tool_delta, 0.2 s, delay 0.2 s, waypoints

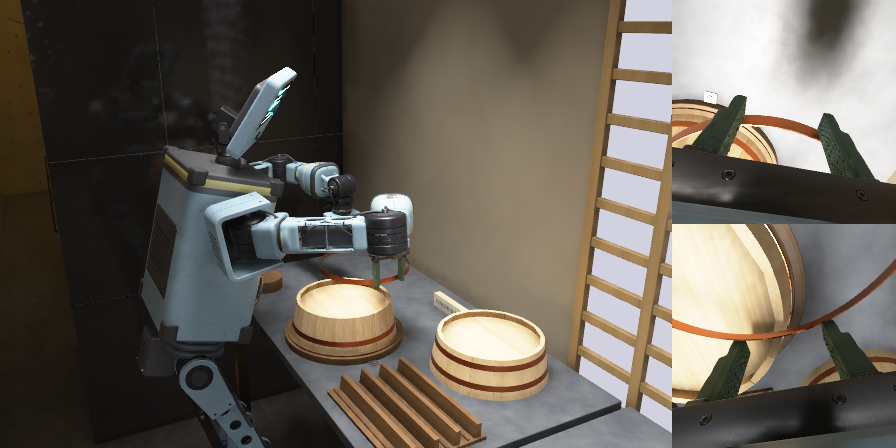R 142 723 1639, 1 100 -1, 89 -1 46, 71. L 9 722 1900, -1 100 1, 89 0 46, 71. Base. Camera 884, 0 32 95, 100 1 0

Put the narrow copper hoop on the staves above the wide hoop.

R441422499501503499499 L425421497500496499499 B499500500
